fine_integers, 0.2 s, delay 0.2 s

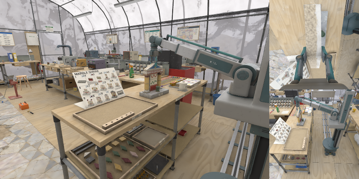R 759 -66 1148, 0 0 -100, -100 7 0, 40. Base. Camera -16 1086 1294, 64 -72 -27, -75 -66 0
75893,-6599,114780,21342,-22989,32,3962,0,0,0

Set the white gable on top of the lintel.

75817,-6664,114580,21343,-22991,37,4978,-1,-2,1
